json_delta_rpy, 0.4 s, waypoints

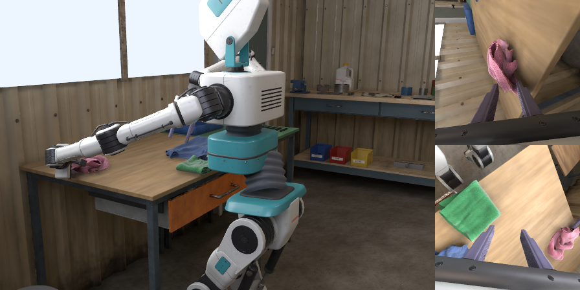R 395 -83 941, 22 26 -94, 67 66 34, 61. L 716 210 838, 54 -75 -38, -22 31 -93, 41. Base. Camera -670 1351 1303, 51 -83 -22, -85 -52 0

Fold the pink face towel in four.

{"right": {"position": {"x": -0.9, "y": 0.5, "z": 0.5}, "rotation": {"roll": 0.2, "pitch": 0.0, "yaw": 0.3}}, "left": {"grip": 0.16}}
